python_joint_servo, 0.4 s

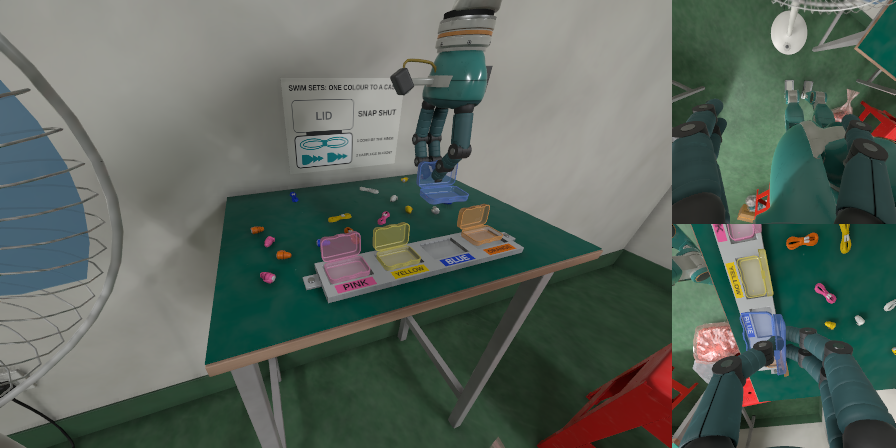R joints 110 110 -115 126 94 -68 65, 317 -424 129, 0 -1 -100, 85 -53 1, 0, tips 0 -8 145, 12 6 146, -12 6 147. L joints 152 79 -109 138 -49 76 -15, 258 169 317, 0 0 -100, 0 -100 0, 126, tips 0 75 145, 12 -74 147, -12 -74 147. Torso joints 472. Base. Head -45 31. Camera 171 -64 247, 61 -61 -51, -71 -71 0
right.servo_j([1.919, 1.924, -2.010, 2.196, 1.642, -1.189, 1.134])
right.gripper.move(0.000)
right.move_thumb(0.000, -0.008, 0.145)
right.move_index(0.012, 0.006, 0.146)
right.move_middle(-0.012, 0.006, 0.147)
left.servo_j([2.658, 1.387, -1.896, 2.404, -0.862, 1.326, -0.259])
left.gripper.move(0.126)
left.move_thumb(0.000, 0.075, 0.145)
left.move_index(0.012, -0.074, 0.147)
left.move_middle(-0.012, -0.074, 0.147)
torso.move(0.472)
base.move(0.000, 0.000, 0.000)
head.move(-0.786, 0.540)

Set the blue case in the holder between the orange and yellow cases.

right.servo_j([1.782, 1.884, -2.081, 2.200, 1.521, -1.009, 1.043])
right.move_thumb(0.000, -0.002, 0.142)
right.move_index(0.012, 0.000, 0.143)
right.move_middle(-0.012, -0.001, 0.144)
left.servo_j([2.660, 1.388, -1.895, 2.406, -0.862, 1.326, -0.257])
